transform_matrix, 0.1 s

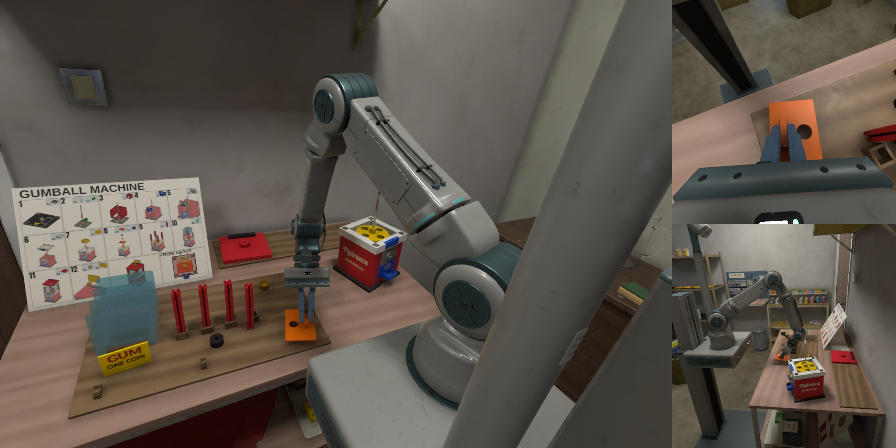R 392 124 44, -57 19 -80, 32 95 0, 10. Base. Camera -167 377 615, 78 -43 -45, -44 -89 9
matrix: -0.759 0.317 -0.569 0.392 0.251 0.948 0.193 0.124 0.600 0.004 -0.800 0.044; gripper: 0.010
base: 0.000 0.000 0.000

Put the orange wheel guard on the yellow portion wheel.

matrix: -0.759 0.317 -0.569 0.391 0.252 0.948 0.193 0.124 0.601 0.003 -0.800 0.094; gripper: 0.000
